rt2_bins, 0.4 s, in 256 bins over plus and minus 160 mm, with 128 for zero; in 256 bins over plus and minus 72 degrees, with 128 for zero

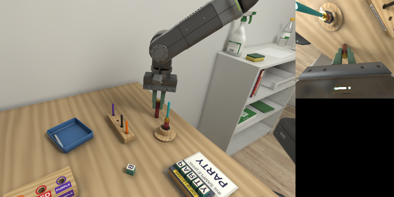R 609 -123 55, 0 0 -100, 100 -2 0, 15. Camera 615 427 414, 5 -85 -52, -99 -9 6

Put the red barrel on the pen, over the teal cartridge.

0 128 129 155 128 128 130 232
